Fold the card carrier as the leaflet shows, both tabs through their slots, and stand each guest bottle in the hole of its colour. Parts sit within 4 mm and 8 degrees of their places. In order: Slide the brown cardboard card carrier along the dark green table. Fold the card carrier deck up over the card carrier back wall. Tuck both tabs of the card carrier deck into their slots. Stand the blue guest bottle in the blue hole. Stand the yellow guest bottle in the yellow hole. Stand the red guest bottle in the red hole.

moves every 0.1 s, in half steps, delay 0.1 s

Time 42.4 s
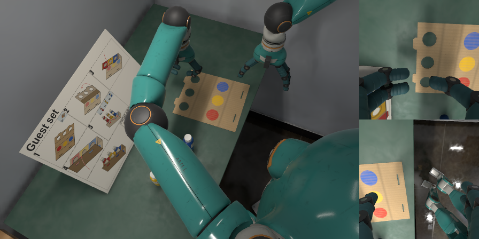C565 R553678362504599490593493465126t500425645i512573647m488574647e615583377 L487680374500600500593500464026t500522630i512479630m488479630e472622300

R500554493 L497554492500498500500
R500556493503498500500e470524506 L499560491
R498556494e469520505 L498558494
R499552496 L499554496
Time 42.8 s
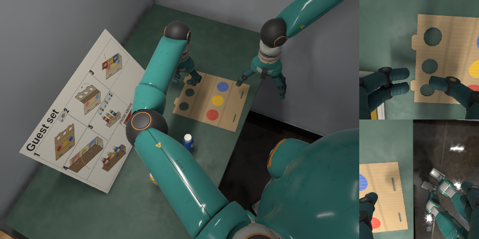C565 R553690361504599491594493466126t500425645i512573647m488574647e610588379 L486692372500600500594500465026t500522630i512479630m488479630e471628299

R500542500 L499544498
R501532502 L500534500
R500522500 L500524500
R499512498 L500514497
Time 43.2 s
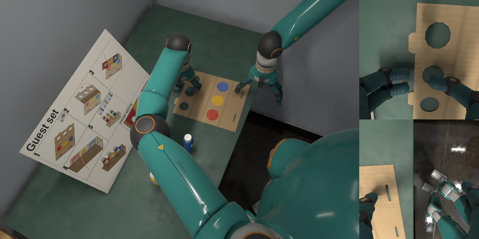C565 R553699360504600491594493466126t500425645i512573647m488574647e606593380 L486702372500600500594500465026t500522630i512479630m488479630e472633299

R500504500
hold
hold
R500502500
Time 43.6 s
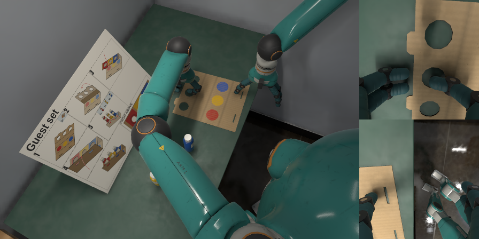C565 R553701360503600492594494466126t500425645i512573647m488574647e605593381 L486704371500600500594500465026t500522630i512479630m488479630e472634299

R500502500499500498500
L501502502
L501504502
L500506500
hold
L498504501t500495499i500504500m500504500
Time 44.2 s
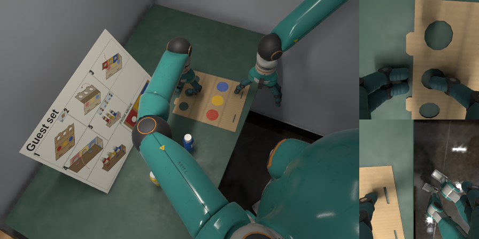C565 R553701360503600492594494466126t500425645i512573647m488574647e605594381 L486704371500600500594500465026t500522630i512479630m488479630e472635299

Li500505500m500505500
Lt500495500
Lt500497500i500505500m500505500
Lt500498500i500505500m500505500
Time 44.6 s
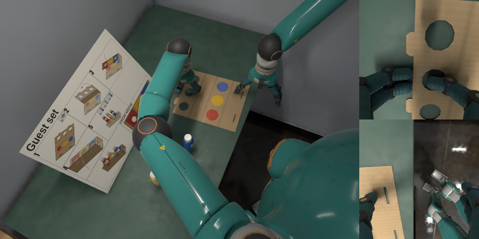C565 R553701360503600492594494466126t500425645i512573647m488574647e605594381 L486705371500600500594500465018t500518629i512483630m488483630e473635299

Lt500498500
Lt500497500i500505500m500505500
Lt500496500i500499500m500499500
Lt500496500i500499500m500499500
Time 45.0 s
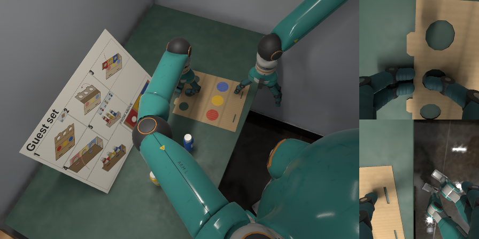C565 R553701360503600492594494466126t500425645i512573647m488574647e605594381 L486705371500600500594500465011t500515629i512487631m488487631e473635299

Lt500496500
Lt500496500
Lt500496500
L500502500t500500499i500501499m500501499
L500504500t500498497i500504498m500504498
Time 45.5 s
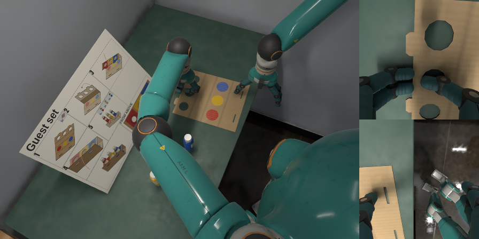C565 R553701360503600492594494466126t500425645i512573647m488574647e605594381 L486705371500600500594500465008t500510630i512485631m488485631e473635299

Lt500495496i500507497m500507497
L500504500t500493495i500508497m500508497
Lt500492495
Rt500501501
Li500508496m500508496
hold
Rt500501500
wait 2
R500508500 L502498499500498503500
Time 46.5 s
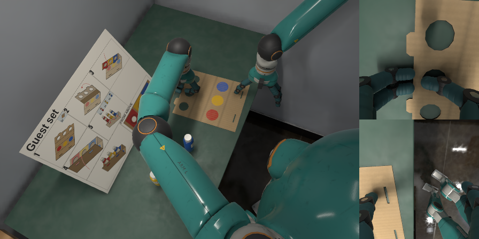C565 R553701360503600492594494466126t500425646i512573647m488574647e605594381 L486705371500600500594500465008t500511629i512486630m488486630e473635299

R500514500 L502490499503498508500
R502514499 L504482499505500514500
L506476501506500515500
L507470500508500519500
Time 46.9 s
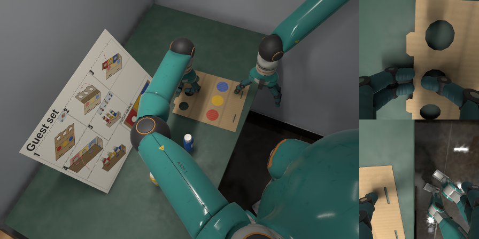C565 R553701360502600492594496466126t500425645i512573647m488574647e606594381 L486703371494600502594507465008t500511629i512486630m488486631e472633299

L509466499509500523500
L512460499508500526500
L515458497511500529500
L518458497512500531500
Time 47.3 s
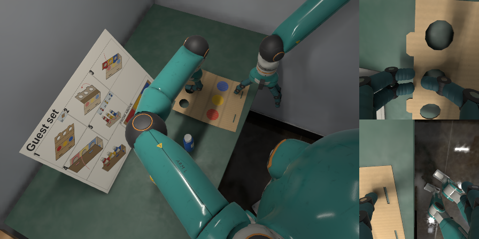C565 R553701360501600493594496465126t500425645i512573647m488574647e606594381 L487696371477597508591525466008t500511629i512486630m488486630e470628299

L519458496511500529500
L521460495511500529500
L523464494511500526500
L521470495509500523500
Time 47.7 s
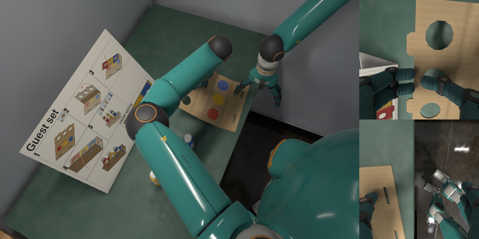C565 R553701360501600492594496465126t500425645i512573647m488574647e606594381 L490686370455588516582548469007t500511630i512487630m488487630e473622301

L518476497506500520500
L506496501501500504500
L492516506495500486500
Rt500501501 L484530509493500476500t500491493i500507497m500507497
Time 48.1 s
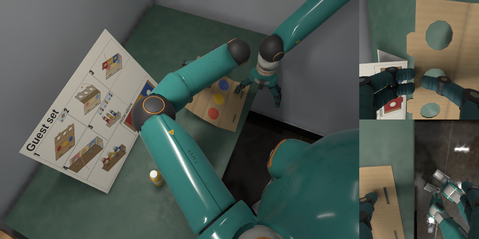C565 R553701360501600492594496466126t500425645i512573647m488574647e606594381 L492682369445581520576559472007t500511630i512487630m488487630e476619303

L482534510489500471500
L484536509488500469500
L486540507489500471500
L489538505491500472500
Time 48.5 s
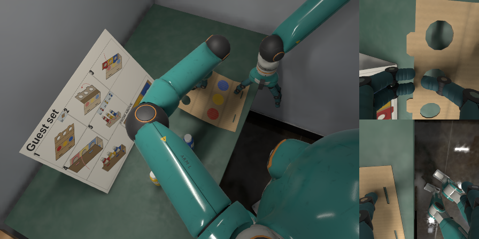C565 R553701360501600492594496465126t500425646i512573647m488574647e606594381 L489689370462592513586540468007t500511630i512487630m488487630e472623300

L492534506492500474500
L495528503494500480500
L497522502496500483500t500493495i500506497m500506497
L500514503t500498499i500502499m500502499
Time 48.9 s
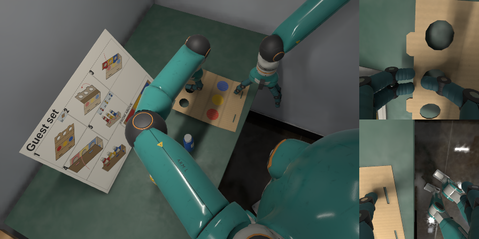C565 R553701360501600492594496466126t500425646i512573647m488574647e606594381 L487696371479598507591522466007t500511629i512486631m488486631e471628299

Lt500501500i500499500m500499500
Rt500501500 Lt500503500i500498500m500498500
Lt500504500i500496500m500496500
Lt500505501i500495500m500496500
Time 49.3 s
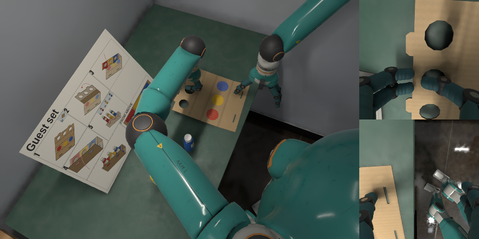C565 R553701360501600492594496466126t500425646i512573647m488574647e606594381 L487698371483598506592518466009t500512629i512485631m488485631e470629298

Lt500513500i500488500m500489500
Lt500517500i500486500m500486500
Rt500502501
hold
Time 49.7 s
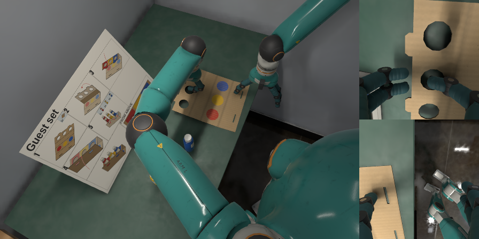C565 R553701360501600492594496466126t500424645i512573647m488574647e606594381 L487698371483598507592518466030t500523630i512475631m488476631e470629299

hold
hold
hold
L498500501
L500494500499500498500
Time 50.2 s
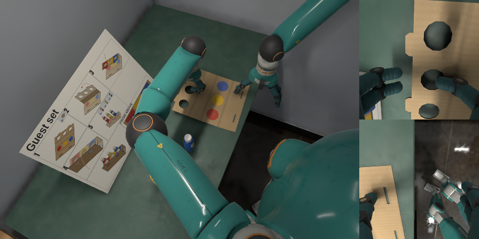C565 R553701360501600492594496466126t500425645i512573647m488574647e606594381 L487698371483598507592518466045t500531630i512469631m488469631e470629298

L502480499496500491500
L500470497492500481500
Rt500503501 L494470492490500475500
L489476484489500471500
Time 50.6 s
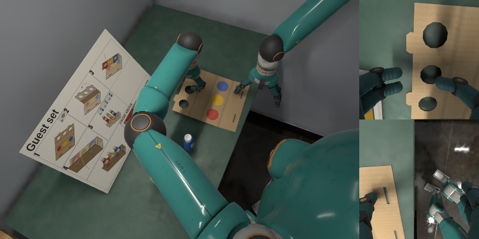C565 R553701360501600492594496466126t500425645i512573647m488574647e606594381 L487694371490599504593510465045t500531630i512469631m488469631e470628298

L485486479488500469500
L483490475488500469500
L484494477489500474500
L486496480491498480500
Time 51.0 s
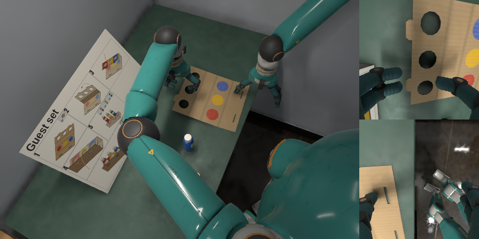C565 R553701360501600492594496466126t500425645i512573647m488574647e606594381 L485690366513599495593486465045t500531630i512469631m488469631e466628295

L493498490495498486500
hold
hold
hold
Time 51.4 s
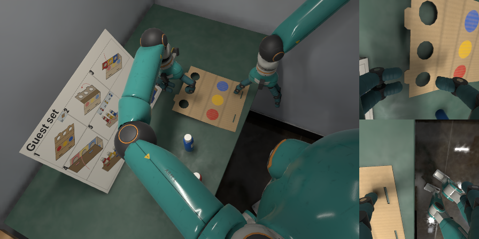C565 R553701360501600492594496466126t500425645i512573647m488574647e606594381 L484689363523597492591475467045t500531630i512469631m488469631e465629294

Rt500503502 L498500501
hold
L497502502
hold
hold
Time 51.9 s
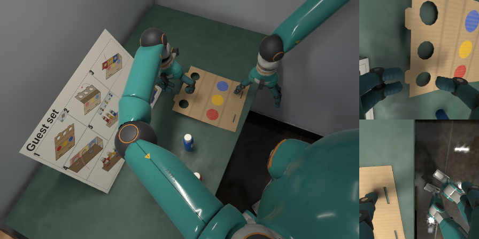C565 R553701360501600492594496466126t500425646i512573647m488574647e606594381 L483689363523597492591475467045t500531630i512469631m488469631e465629294

hold
L497516495498500497500
L493532490497500492500
Rt500503501 L491542487495500489500
L494540487496500488500
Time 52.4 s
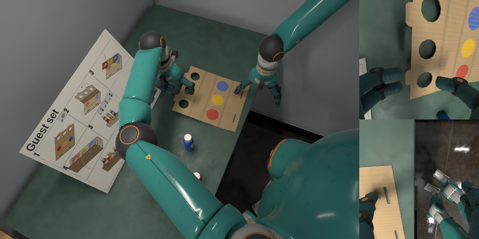C565 R553701360501600492594496466126t500425646i512573647m488574647e606594381 L483692362526596490590472467045t500531630i512469631m488469631e465632293

L507532485497500492500
L521516485499500496500
Rt500502501 L525496487499500498500
L520476491499500498500
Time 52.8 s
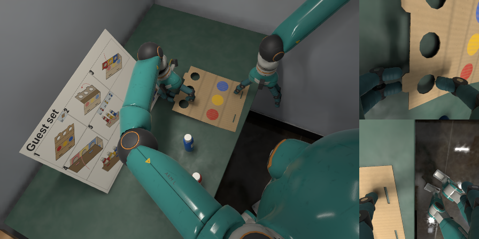C565 R553701360501600492594496466126t500425646i512573647m488574647e606594381 L485699359532594488588466468045t500531630i512469631m488469631e464636291

L517462496
L512454496i500501500
L518442495
L530434491
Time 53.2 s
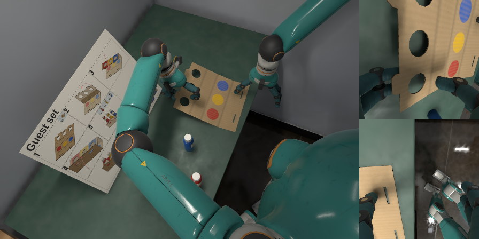C565 R553701360501600492594496466126t500425646i512573647m488574647e606594381 L489691357532594488588466468045t500531630i512469631m488469631e462633290

L542428488
Rt500502500 L552430483502500499500i500500499
L561434479505500497500m500501499
L568442475508500494500
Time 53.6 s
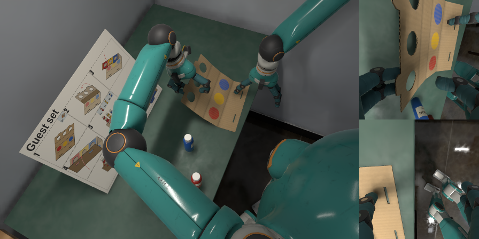C565 R553701360501600492594496466126t500425646i512573647m488574647e606594381 L498675354532594489588466467045t500531630i512469631m488469631e459626288

Rt500502501 L575450472511500495500
L582460470511500495500i500501500
L583470469511500495500
L583480469511500495500
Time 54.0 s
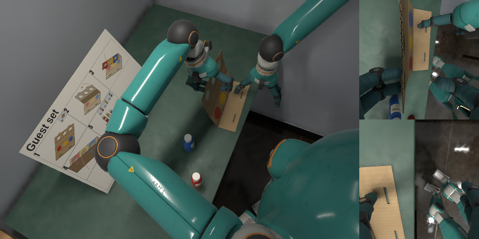C565 R553701360501600492594496466126t500424645i512573647m488574647e606594381 L514664348535594497587466465045t500531630i512469630m488469630e457623286

L582492470508500494500
Rt500503502 L574502473508500494500m500501500
L561508479507500495500
Rt500504502 L543508485505500497500
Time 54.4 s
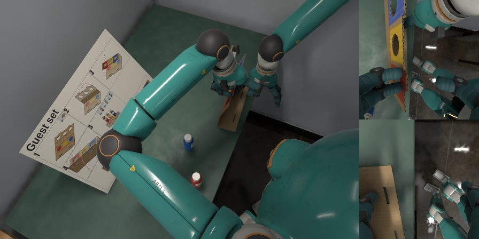C565 R553701360501600492594496466126t500424645i512573647m488574647e606594381 L532662341538592504586466462045t500531630i512470631m488469630e458624287

L504502499502500499500
L466496514496500501500
L440494522491500501500
Rt500503501 L429498527491500504500
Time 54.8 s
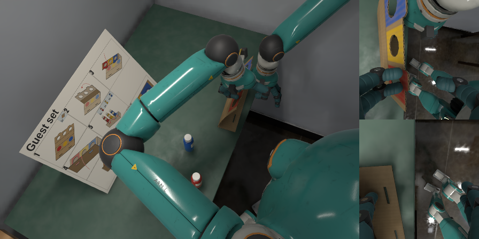C565 R553701360501600492594496466126t500425646i512573647m488574647e606594381 L534662340538592505586466462045t500531630i512470631m488470630e458625288

L422506532491500504500
L418516533491500504500
L421524530489500505500
Rt500503501 L429530527489500505500
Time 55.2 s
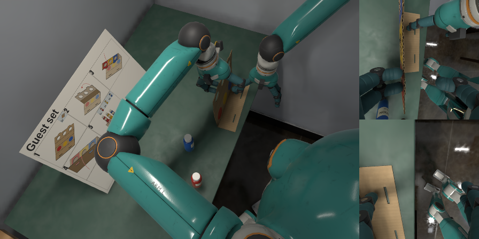C565 R553701360501600492594496466126t500425646i512573647m488574647e606594381 L517663346536593498587465464045t500531630i512470631m488470630e457624286

L440532522491500504500
L452530519494500502500
R503500500 L474518511497500502500
R502486499 L489508505
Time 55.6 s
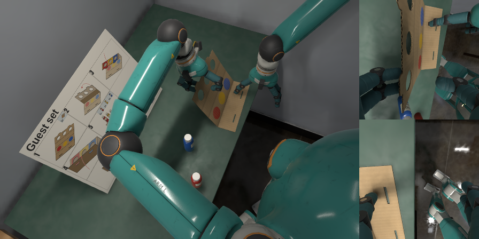C565 R553701360501600492594496466126t500425645i512573647m488574647e606594381 L504670351534593491587465467045t500531630i512470631m488470630e458625287

R498472497 L487512506497500502500
R494460495498500497500t500500501 L477526509495500503500
R488454494496500498500t500498500 L466538511m500499500
R481454494t500498499 L463546513498500501500
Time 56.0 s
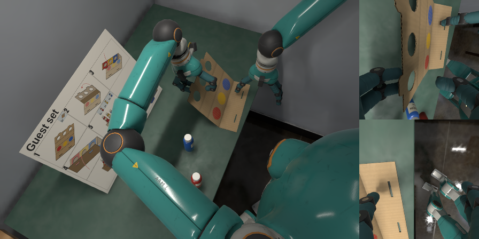C565 R552695359504600491594494466126t500427646i512573647m488574647e607591380 L500673353533594488588465468045t500531630i512470631m488470630e459626289

R465462495497500500500e482482491 L463554513
R451474495e464488491 L466558511
R443486498498500501500 L472558509
R441494500498500501500 L479564508
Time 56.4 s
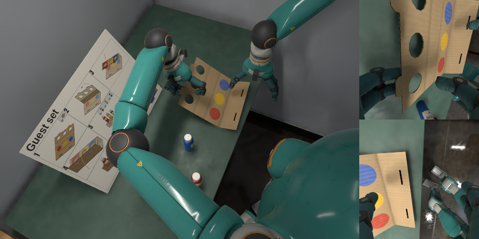C565 R545687358504599489594493466126t500425646i512573647m488574647e603587378 L492684356532594488588465468045t500531630i512470631m488469630e461630289

R441500502498500501500 L485558506
R443508503 L490552502
R449522504 L494542502
R457536505 L498530501
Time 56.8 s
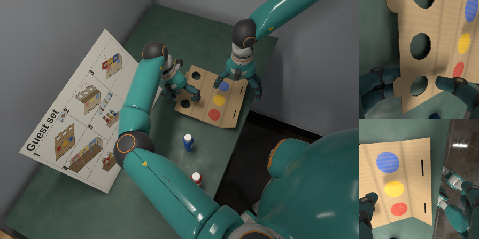C565 R532687359503599488594493466126t500425646i512573647m488574647e593590377 L488697357532594488588465468045t500531630i512470631m488469630e463636290

R472544505 L500518500
R488546504
R498542501
R500536500
